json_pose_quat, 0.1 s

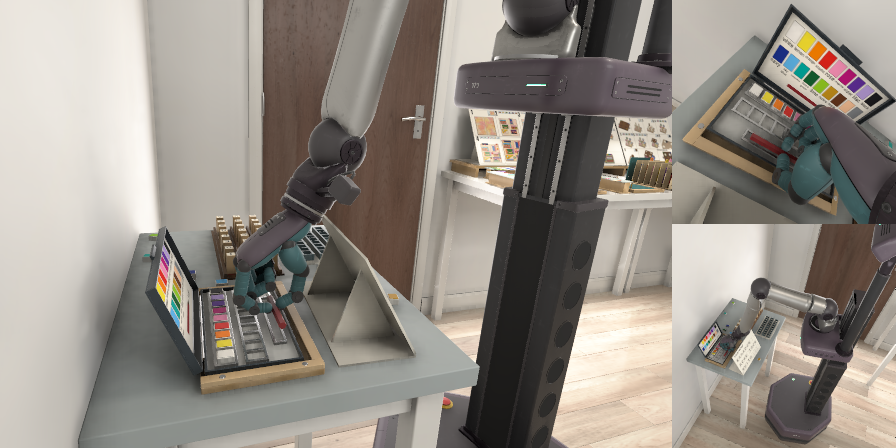R 564 35 23, -11 9 -99, 96 -23 -12, 0, tips 18 35 105, 19 55 107, 7 45 64, -10 42 58, -22 41 52. Base. Camera 774 505 300, -52 -81 -28, -85 53 5
{"arm": {"position": [0.564, 0.035, 0.023], "rotation": [0.067, -0.785, -0.616, 0.016], "gripper": 0.000, "thumb": [0.018, 0.035, 0.105], "index": [0.019, 0.055, 0.107], "middle": [0.007, 0.045, 0.064], "ring": [-0.010, 0.042, 0.058], "little": [-0.022, 0.041, 0.052]}, "base": [0.000, 0.000, 0.000]}

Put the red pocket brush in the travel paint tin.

{"arm": {"position": [0.565, 0.035, 0.020], "rotation": [0.061, -0.788, -0.613, 0.010], "thumb": [0.018, 0.038, 0.104], "index": [0.019, 0.052, 0.106], "middle": [0.006, 0.044, 0.064], "ring": [-0.011, 0.042, 0.057], "little": [-0.021, 0.041, 0.052]}}
